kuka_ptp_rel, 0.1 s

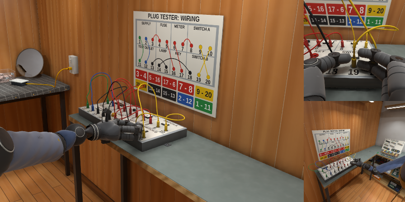R joints 17 33 -71 94 50 -18 125, 773 -99 69, 98 17 -13, 17 -99 -3, 13, tips 0 -19 159, 15 16 160, -15 17 160. Torso joints 929. Base. Camera 244 -1148 546, 47 83 -30, 87 -49 1

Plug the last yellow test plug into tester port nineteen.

GRIP(13.9)
